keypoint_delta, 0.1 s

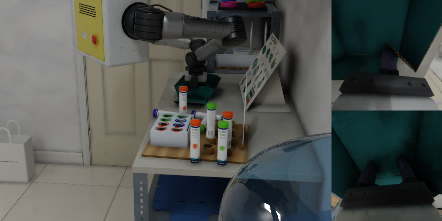R 138 652 2046, 2 100 9, 96 0 -26, 59. L 142 634 2203, -9 99 -12, -93 -4 37, 0. Base. Camera 1528, 0 34 94, 100 0 0

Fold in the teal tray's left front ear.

R499513497497499504506499503 L487509487494499500495501503 B500500500
